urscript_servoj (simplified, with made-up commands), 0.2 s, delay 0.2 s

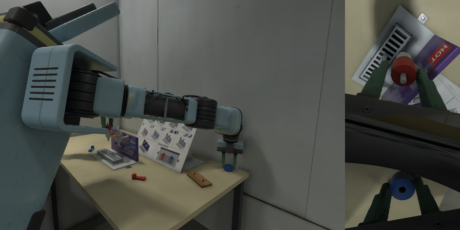R joints 105 49 -88 40 91 -76 -11, 595 -559 22, 1 0 -100, 3 -100 0, 36. L joints 119 24 -87 93 90 -93 158, 524 81 169, 1 0 -100, 100 -2 1, 45. Torso joints 378. Base. Camera -263 -608 376, 92 36 -14, 37 -93 1
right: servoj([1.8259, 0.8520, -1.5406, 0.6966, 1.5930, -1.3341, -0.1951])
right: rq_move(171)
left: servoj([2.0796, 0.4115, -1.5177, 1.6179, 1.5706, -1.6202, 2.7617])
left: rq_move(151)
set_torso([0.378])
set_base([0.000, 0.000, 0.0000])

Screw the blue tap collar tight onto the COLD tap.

right: servoj([1.8221, 0.8523, -1.5409, 0.6968, 1.5939, -1.3315, -0.1957])
right: rq_move(202)
left: servoj([2.0738, 0.4141, -1.5103, 1.6227, 1.5668, -1.6204, 2.0212])
left: rq_move(200)
set_base([0.000, 0.000, -0.0001])
